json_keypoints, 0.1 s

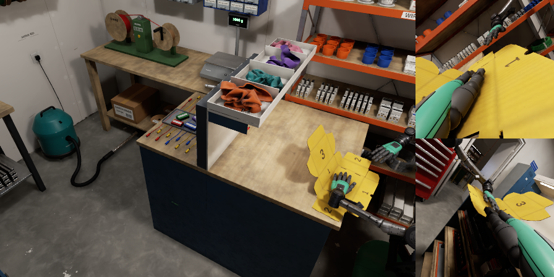R 310 -246 844, 21 39 -90, 40 81 44, 29, tips 55 104 75, 27 143 97, 4 153 102, -17 142 101, -40 123 85. L 458 49 807, -6 -44 -89, -2 90 -44, 29, tips 55 -104 74, 27 -143 97, 4 -153 102, -17 -145 97, -40 -123 85. Base. Camera 532 1271 1982, 39 -67 -63, -86 -51 1
{"right": {"points": [285.3, -292.6, 951.4, 300.3, -265.8, 832.8, 319.9, -226.0, 854.6], "thumb": [55.4, 103.9, 74.6], "index": [26.6, 143.3, 97.1], "middle": [4.3, 153.3, 101.9], "ring": [-17.3, 141.9, 101.4], "little": [-39.7, 122.5, 85.4]}, "left": {"points": [464.9, 102.1, 914.1, 457.5, 70.8, 795.8, 458.5, 26.5, 817.8], "thumb": [55.3, -103.7, 74.1], "index": [26.7, -143.2, 96.8], "middle": [3.6, -153.1, 102.1], "ring": [-17.4, -144.9, 97.3], "little": [-40.0, -122.5, 85.4]}, "base": [0.0, 0.0, 0.000]}

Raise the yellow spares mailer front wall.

{"right": {"points": [280.8, -290.4, 945.4, 295.8, -262.9, 826.9, 315.4, -223.2, 848.9], "thumb": [55.1, 104.0, 74.6], "middle": [4.3, 152.9, 102.7], "ring": [-18.1, 145.0, 97.3], "little": [-39.9, 122.8, 84.5]}, "left": {"points": [465.5, 100.8, 905.8, 455.1, 73.4, 787.1, 456.7, 30.4, 806.2], "thumb": [55.1, -103.8, 74.2], "index": [26.7, -143.6, 96.5], "middle": [2.6, -149.1, 106.0], "ring": [-16.9, -136.7, 105.5], "little": [-39.1, -116.9, 91.3]}, "base": [0.0, -0.2, 0.000]}
